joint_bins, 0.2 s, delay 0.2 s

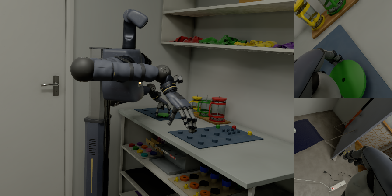R joints 68 101 -68 133 -120 72 -111, 399 -441 240, 0 0 -100, 87 -50 0, 96, tips 15 -12 123, 21 106 124, 4 106 125, -13 107 122, -28 104 102. L joints -39 10 65 119 44 -67 -6, 169 583 30, 0 0 -100, -77 -64 0, 85, tips 16 3 124, 24 -97 125, 6 -98 125, -9 -40 59, -21 -40 53. Torso joints 721. Base. Camera 496 -1617 565, -20 96 -19, 98 21 5

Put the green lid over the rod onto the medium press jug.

128 128 128 128 128 128 128 255 128 128 128 128 128 128 128 128 128 128 128 128 128 128 128 143 150 124 123 114 112 152 189 128 128 128 128 128 128 128 128 128 127 127 127 128 128 128 128 128 128 128
